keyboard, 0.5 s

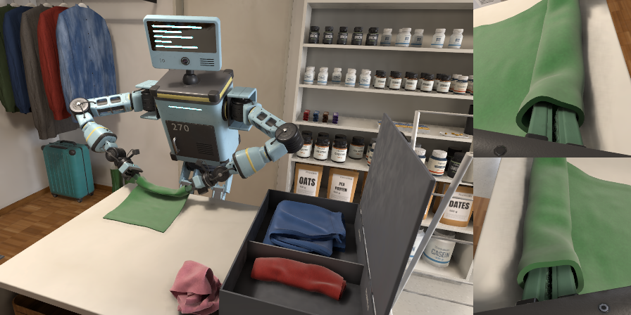R -396 619 1277, 74 52 -43, -19 -46 -87, 3. L -216 618 1211, -85 52 9, 35 44 83, 3. Base. Camera 1467, 1 35 94, 100 -4 0

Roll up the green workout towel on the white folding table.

R> f7 w3 i3 e2 j2 x2 L> d1 f7 w3 i1 q2 l4 x2
